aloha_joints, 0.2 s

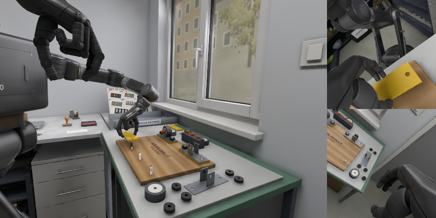R joints -23 132 43 121 111 -43 24, 416 -157 347, 0 0 -100, 82 58 0, 37, tips 15 21 124, 24 72 125, 6 73 125, -10 40 66, -22 39 59. L joints 76 68 -88 100 115 -91 -114, 326 325 84, 0 0 -100, 80 60 0, 46, tips 15 -15 124, 24 -76 126, 6 -76 125, -10 -42 56, -22 -41 52. Torso joints 275. Base. Camera 642 -439 335, -18 97 -15, 98 19 2
[1.321, 1.184, -1.542, 1.746, 2.011, -1.590, -1.990, 0.48, 0.015, -0.015, 0.124, 0.024, -0.076, 0.126, 0.006, -0.076, 0.125, -0.010, -0.042, 0.056, -0.022, -0.041, 0.052, -0.409, 2.311, 0.744, 2.110, 1.946, -0.752, 0.424, 0.38, 0.015, 0.021, 0.124, 0.024, 0.072, 0.125, 0.006, 0.073, 0.125, -0.010, 0.040, 0.066, -0.022, 0.039, 0.059, 0.275, 0.000, 0.000, 0.000]

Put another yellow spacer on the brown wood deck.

[1.311, 1.171, -1.553, 1.748, 1.986, -1.586, -1.977, 0.33, 0.016, -0.024, 0.123, 0.024, -0.071, 0.124, 0.006, -0.072, 0.124, -0.011, -0.042, 0.057, -0.021, -0.041, 0.053, -0.409, 2.311, 0.744, 2.110, 1.946, -0.753, 0.424, 0.38, 0.014, 0.021, 0.124, 0.024, 0.072, 0.126, 0.006, 0.072, 0.125, -0.010, 0.040, 0.066, -0.021, 0.039, 0.059, 0.275, 0.000, 0.000, 0.000]
